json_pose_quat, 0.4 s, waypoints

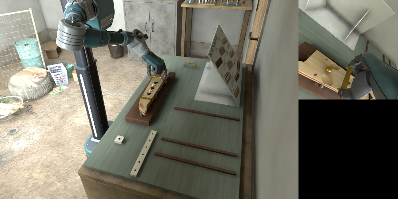R 467 -172 102, -1 0 -100, 100 1 -1, 41, tips 15 9 125, 14 86 126, 6 45 62, -10 43 56, -22 42 51. Base. Camera 810 -1137 700, -30 75 -59, 94 35 -4
{"arm": {"position": [0.467, -0.172, 0.102], "rotation": [0.003, -0.702, -0.712, 0.003], "gripper": 0.041, "thumb": [0.015, 0.009, 0.125], "index": [0.014, 0.086, 0.126], "middle": [0.006, 0.045, 0.062], "ring": [-0.010, 0.043, 0.056], "little": [-0.022, 0.042, 0.051]}, "base": [0.000, 0.000, 0.000]}

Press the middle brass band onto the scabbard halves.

{"arm": {"position": [0.466, -0.175, 0.094], "rotation": [0.003, -0.705, -0.709, 0.003], "gripper": 0.026, "thumb": [0.017, 0.043, 0.119], "index": [0.018, 0.052, 0.120], "little": [-0.021, 0.041, 0.052]}}
